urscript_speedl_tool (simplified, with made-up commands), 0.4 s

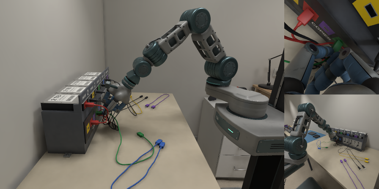R -157 339 731, -61 79 0, -2 -2 100, 0, tips 0 -7 155, -23 0 95, 0 12 155, 16 0 125. Base. Camera 434, 1 33 95, 100 -3 0

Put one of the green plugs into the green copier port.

speedl(in_tool([-0.031, 0.001, -0.023, 0.00, 0.00, 0.00]), a=5)
rq_move(255)
set_thumb([0.000, -0.009, 0.006])
set_index([0.002, 0.000, -0.004])
set_middle([0.000, 0.010, 0.010])
set_ring([-0.005, 0.000, 0.004])
set_base([0.001, 0.000, 0.000])
